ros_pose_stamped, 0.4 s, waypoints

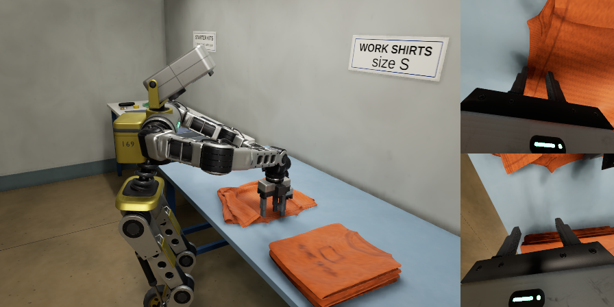R 463 -241 119, -1 0 -100, 88 47 -1, 70. L 526 -73 21, 2 -4 -100, -47 88 -4, 36. Base. Camera 242 -1301 724, 6 94 -34, 100 -5 2
right_pose: {position: {x: 0.4628, y: -0.2413, z: 0.1193}, orientation: {x: -0.513, y: -0.859, z: 0.002, w: 0.002}}
right_gripper: {position: 0.0701}
left_pose: {position: {x: 0.5259, y: -0.0731, z: 0.0210}, orientation: {x: -0.240, y: 0.971, z: -0.022, w: 0.003}}
left_gripper: {position: 0.0360}
base: {forward: 0.0000, left: 0.0000, turn_left: 0.000}

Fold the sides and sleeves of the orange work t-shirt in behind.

left_pose: {position: {x: 0.5261, y: -0.0730, z: 0.0166}, orientation: {x: -0.240, y: 0.971, z: -0.022, w: 0.003}}
